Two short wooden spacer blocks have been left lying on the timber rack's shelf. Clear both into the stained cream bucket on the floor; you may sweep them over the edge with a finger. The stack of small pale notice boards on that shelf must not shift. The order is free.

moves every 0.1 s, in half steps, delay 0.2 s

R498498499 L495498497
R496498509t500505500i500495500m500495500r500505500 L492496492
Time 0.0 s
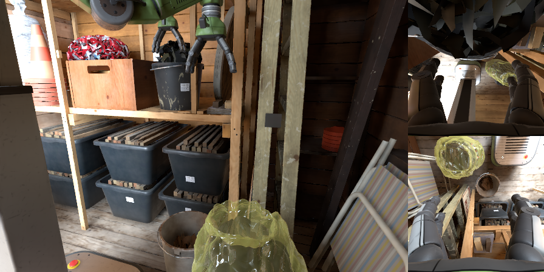C515 R502493435500600500405500531126t518426647i518574647m482574647r482426647e438457402 L454468532500600500595500469126t518574647i518426647m482426647r482574647e397421482

R496498524 L485492483502500500500
R495500545t500504500i500496500m500496500r500504500 L482490476504500499500
R493500564502500500500t500503500i500496500m500496500r500504500 L481488472504500499500
R492502582t500503500i500496500m500496500r500504500 L483488471504500499500
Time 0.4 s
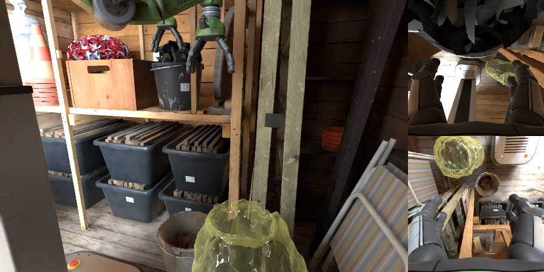C515 R502494440500600500405500531121t518431647i518568647m482568647r482431647e439457403 L453467530500600501595500469126t518574647i518426647m482426647r482574647e396427480

R493500597t500503500 L483490473504500499500
R492502603t500503501i500494501m500494501r500506501 L484490475504500499500
R492502603503500497500t500516503i500476503m500476503r500524503 L481490474
R496500602t500502501i500496501m500496501r500504501 L481488474502500500500
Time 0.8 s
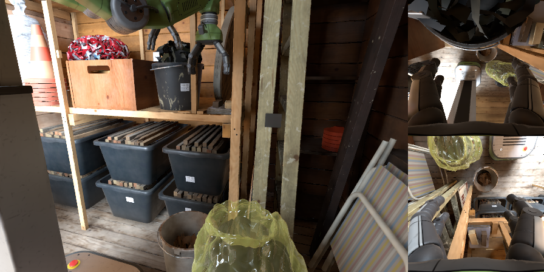C515 R501494457500600500405500531114t518435647i518564647m482564647r482436647e444458409 L450465525502600505595500469126t518574647i518426647m482426647r482574647e395433477

R501498603t500510501i500485501m500485501r500515501 L481488472504500499500
R507500603504502499500t500492497i500513497m500513497r500487497 L481486474504500499500
R513502602 L481488474502500500500
R521502600504500499500t500492498 L484488475502500500500
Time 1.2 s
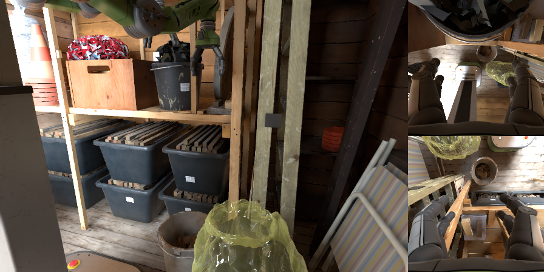C515 R501495479500600500405500531089t518444649i518550649m482550649r482450649e452459422 L447463520502600507595500469126t518574647i518426647m482426647r482574647e391433472

R526500599506500499500i500506499m500506499r500494499 L483490473504500499500
R530500598 L483490473
R532502595 L483488473502500500500
R534502588505500497500 L484488475504500499500
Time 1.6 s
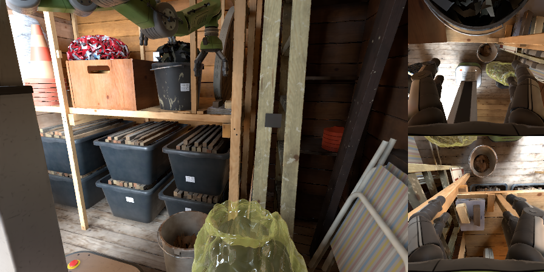C515 R506496501500600502405500532112t518436647i518564647m482564647r482436647e460457438 L444461515504599510595500469126t518574647i518426647m482426647r482574647e387433467

R537502575 L481488474
R541502558505500497500 L485490479502500501500
R545502540
R541502525
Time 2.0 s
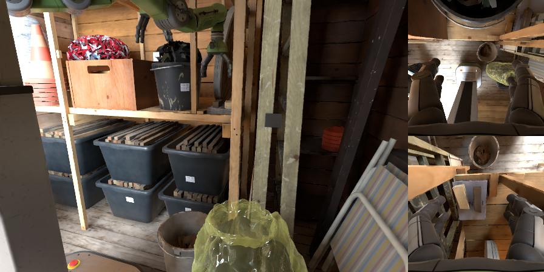C515 R513497519501600503405500532113t518436647i518565647m482565647r482435647e468448453 L441459510504599512595500469126t518574647i518426647m482426647r482574647e383432462

R534500514
R522500505504500499500
hold
hold
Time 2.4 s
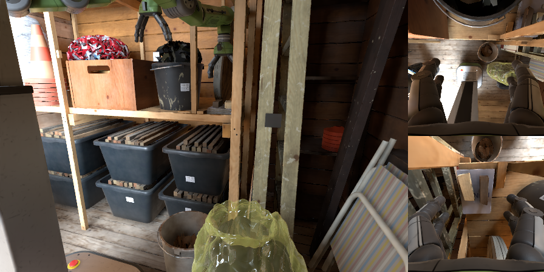C515 R521498525501600504405500532113t518436647i518565647m482565647r482435647e474437459 L441459510503599513595501469126t518574647i518426647m482426647r482574647e382432461

R495496497
L495498497
hold
R497508497e500506502 L498508499e500510502
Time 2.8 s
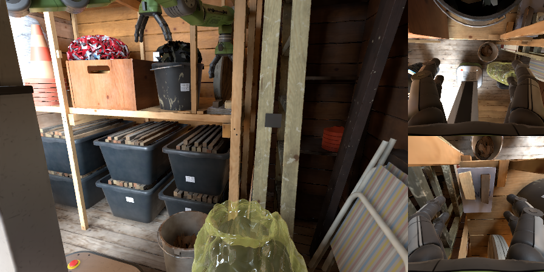C515 R522498525502600505405500531113t518436647i518565647m482565647r482435647e475436459 L441459509503599512595501469126t518574647i518426647m482426647r482574647e382432461

R497524497e500522502 L498524499e500526502
R497540497e500536502 L496540499e500542502
R498548499e500542502 L496550499e500552502
R497552497e500542502 L496554499e500556502
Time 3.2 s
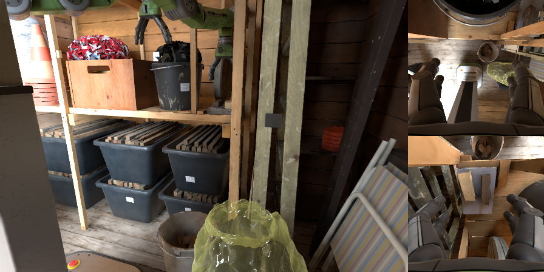C515 R522502525502600505405500531113t518436647i518565647m482565647r482435647e475438459 L441462509503599512595501469126t518574647i518426647m482426647r482574647e382434461

R495546497e500540502 L498550499e500552502
R495542497e500540502 L497544497e503546503
R495542497e500540502 L497542497e503546503
R497538495e500538502 L495538497e503542503
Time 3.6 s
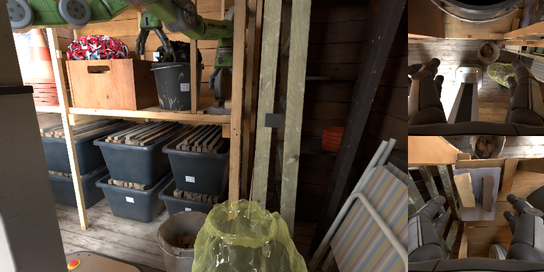C515 R522513525502600505405500531113t518436647i518565647m482565647r482435647e475448459 L441474510503599512595501469126t518574647i518426647m482426647r482574647e382445461

R497528497e500534502 L496528499e503532503
Re500522502
L498502499
hold
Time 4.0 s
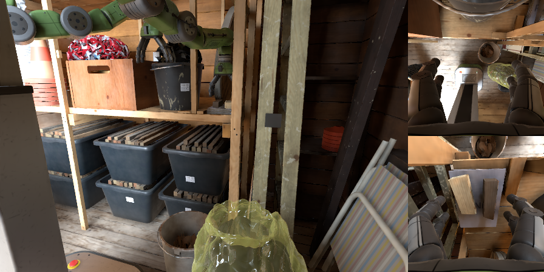C515 R522521525502600505405500531113t518436647i518565647m482565647r482435647e475457459 L441481509503599512595501469126t518574647i518426647m482426647r482574647e382454461

hold
hold
R495510497t500498500i500502500m500502500r500498500
R496522499t500496500i500504500m500504500r500496500
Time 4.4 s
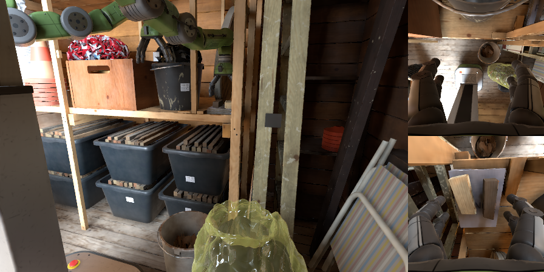C515 R522520525502600505405500531113t518436647i518565647m482565647r482435647e475458459 L441481509503599512595501469126t518574647i518426647m482426647r482574647e382454461

R498536499501500498500
R498542499
R495540497
R496526499502500500500
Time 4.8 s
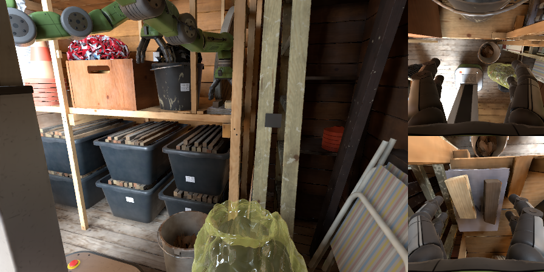C515 R522528525502600505405500531121t518432647i518569647m482569647r482431647e475459459 L441481509503599512595501469126t518574647i518426647m482426647r482574647e382454461

R497514497
R497502497
hold
hold
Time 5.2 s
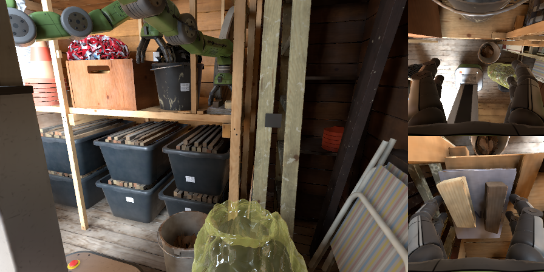C515 R522532525502600506405500531121t518432647i518569647m482569647r482431647e475459459 L441481509503599512595501469126t518574647i518426647m482426647r482574647e382454461

hold
hold
R494494493
R492494494
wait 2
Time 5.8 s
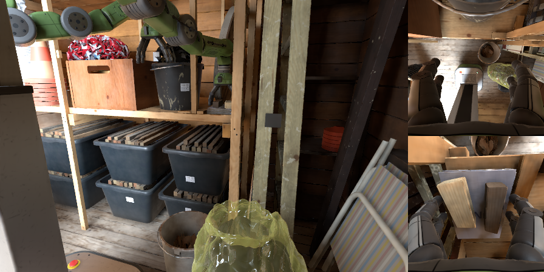C515 R522532525502600506405500531121t518432647i518569647m482569647r482431647e475460459 L441481509503599512595501469126t518574647i518426647m482426647r482574647e382454461

hold
Rt500507500i500495500m500495500r500505500
Rt500512500i500489500m500489500r500511500
Rt500511500i500489500m500489500r500511500
Rt500507500i500489500m500489500r500511500
Rt500504500i500489500m500489500r500511500
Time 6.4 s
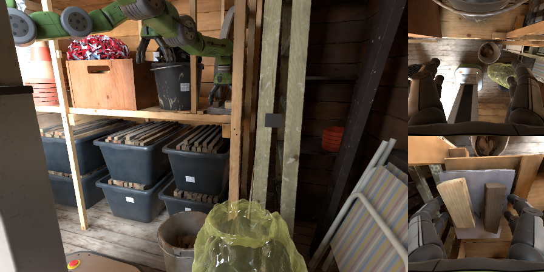C515 R522532525502600506405500531109t518439647i518563647m482563647r482437647e474460459 L441481509503599512595501469126t518574647i518426647m482426647r482574647e382454461

Rt500504500i500489500m500489500r500511500
Rt500506500i500489500m500489500r500511500
Rt500508500i500488500m500488500r500512500
Rt500508500i500495500m500495500r500505500
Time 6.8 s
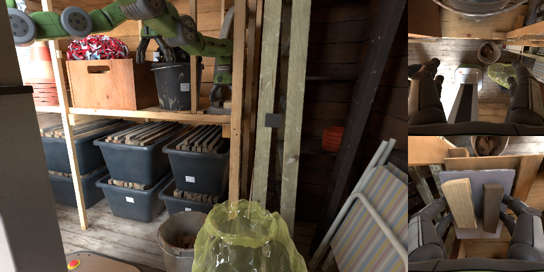C515 R522531525502600506405500531087t518446647i518549647m482549647r482451647e474460459 L441481509503599512595501469126t518574647i518426647m482426647r482574647e382454461

Rt500508500i500495500m500501500r500499500
Rt500508500i500497500
Rt500499500i500494499m500493499r500506499
Rt500507499i500481496m500480497r500520497
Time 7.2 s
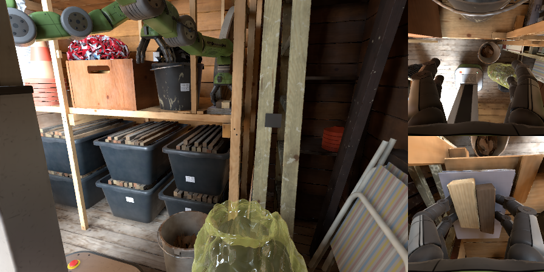C515 R522532525502600506405500531069t518455647i518540647m482543647r482458647e474460459 L441481509503599512595501469126t518574647i518426647m482426647r482574647e382454461

Rt500516498i500470493m500469494r500530494
Rt500521497i500470493m500470494r500532493
hold
hold
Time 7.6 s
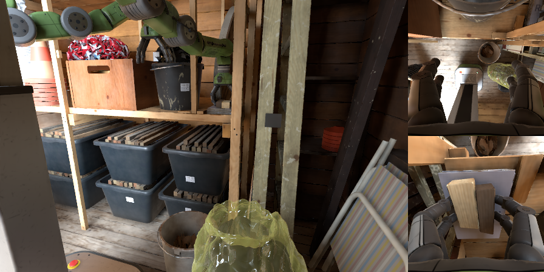C515 R522532525502600506405500531064t518456647i518536646m482539646r482459646e474460459 L441481509503599512595501469126t518574647i518426647m482426647r482574647e382454461

hold
R495490495
R492478494
R483464490500500498500
R469454481499500496500
R453456460499502494500
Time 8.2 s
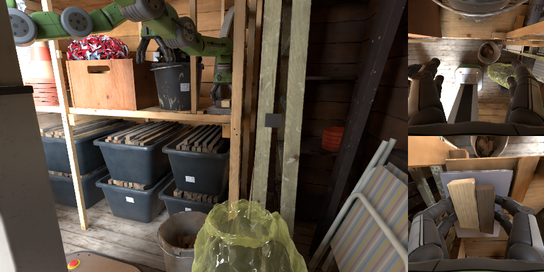C515 R521529525503600506405501531064t518456647i518537646m482539646r482459646e474462458 L441481510503599512595501469126t518574647i518426647m482426647r482574647e382454461

R441464434498502492500
R441480412497500495500
R452498398497500495500
R461518394
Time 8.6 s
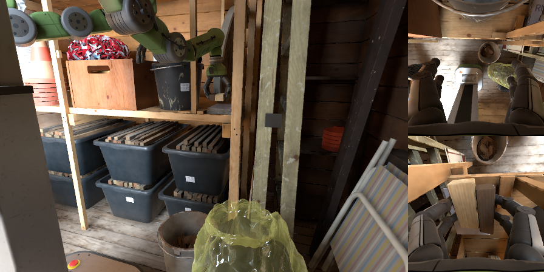C515 R510521512508600506405506532064t518456647i518537646m482539646r482459646e463479447 L441481510503599512595501469126t518574647i518426647m482426647r482574647e382454461

R462534396497500497500 L498498499
R459550409
R457570426496500499500
R456588445496500499500
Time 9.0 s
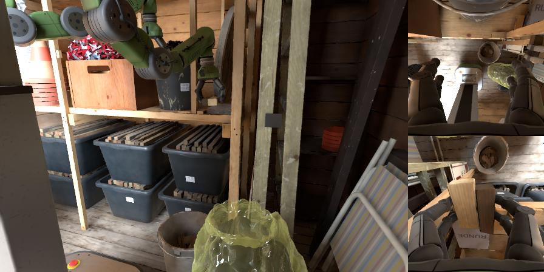C515 R504526493511599506406509532064t518456647i518537646m482539646r482459646e455489433 L441481509503599512595501469126t518574647i518426647m482426647r482574647e382454461

R458596463
R459602475500500498500
R462604480500500498500
R463606484500500498500
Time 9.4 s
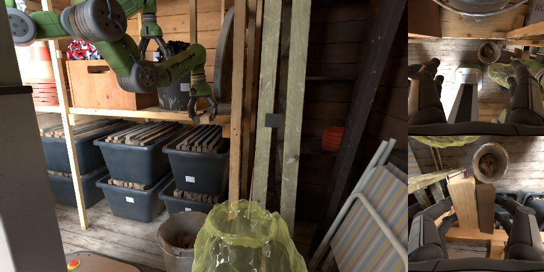C515 R495545483512599504406510532064t518456647i518537646m482539646r482459646e445499420 L441481509503599512595501469126t518574647i518426647m482426647r482574647e382454461

R466604488500500498500
R467606490
R466606494501498498500
R468608494
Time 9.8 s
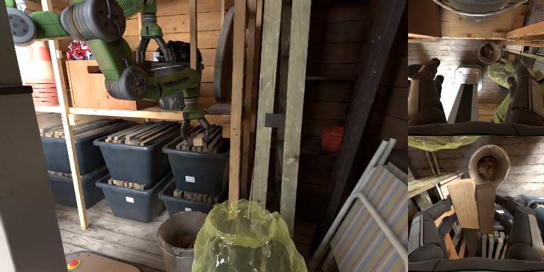C515 R487571480513599503406511532064t518456647i518537646m482539646r482459646e439505413 L441481509503599512595501469126t518574647i518426647m482426647r482574647e383454461

R469608493500500498500
R474606494499500496500
R476608496
R481602497
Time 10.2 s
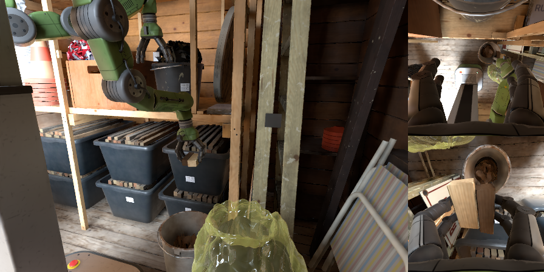C515 R482591479514599502406512531064t518456647i518537646m482539646r482459646e438506412 L441481509503599512595501469126t518574647i518426647m482426647r482574647e383454461

R487590499
R492570500
R496552499
R498532499
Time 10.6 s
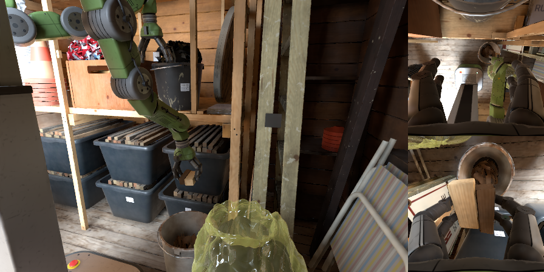C515 R478612478515599502406514531064t518456647i518537646m482539646r482459646e441504420 L441481509503599512595501469126t518574647i518426647m482426647r482574647e383454461

hold
hold
hold
hold
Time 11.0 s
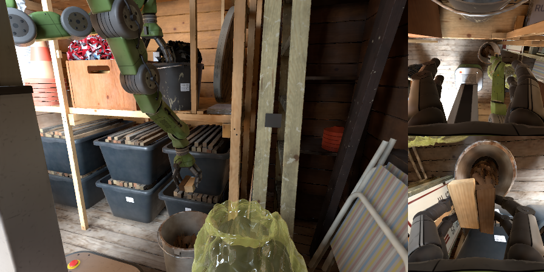C515 R478618478515599502406513531064t518456647i518537646m482539646r482459646e445501429 L441481510503599512595501469126t518574647i518426647m482426647r482574647e382454461

hold
R500498502
hold
hold
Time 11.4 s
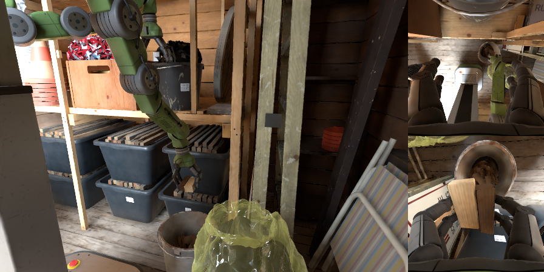C515 R478618478515599502406513531064t518456647i518537646m482539646r482459646e445501429 L441481509503599512595501469126t518574647i518426647m482426647r482574647e382454461

hold
hold
R500498498 L495500497
R500504498e500508500 L498506499e500508502
R498514499e498518499 L498514499e500518502
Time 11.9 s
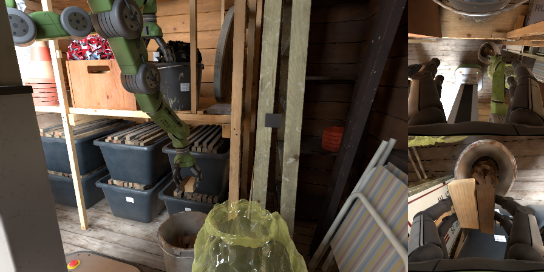C515 R478618479515599502406513531064t518456647i518537646m482539646r482459646e445500429 L441481509503599512595501469126t518574647i518426647m482426647r482574647e382454461

R498524499e498528499 L498524499e500526502
R498530500e500534502 L498532499e500534502
R500538500e501538504 L496540499e500542502
R498546500e505538513 L496546499e500550502
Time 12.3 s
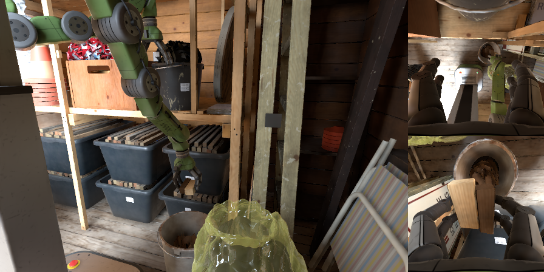C515 R478623479515599502406513531064t518456647i518537646m482539646r482459646e445504429 L441485509503599512595501469126t518574647i518426647m482426647r482574647e382457461

R498552499e513530526 L498554499e500554502
R498550499e513528526 L498552499e500552502
R500542500e505536511 L498546499e500546502
R500538500e500542500 L498540499e500542502
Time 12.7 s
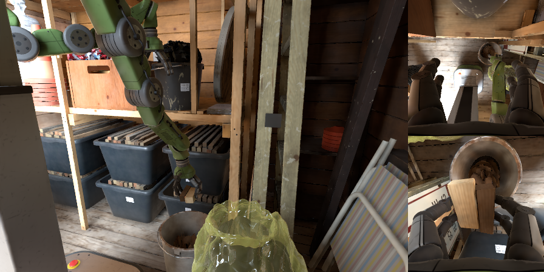C515 R478634479515599502406514531064t518456647i518537646m482539646r482459646e446511432 L441496509503599512595501469126t518574647i518426647m482426647r482574647e382467461

R498540499e500544500 L497540497e500544502
R498540499e500544500 L495540497e500546502
R498542499e501540506 L498542499e500546502
R500542500e504538509 L498544499e500546502
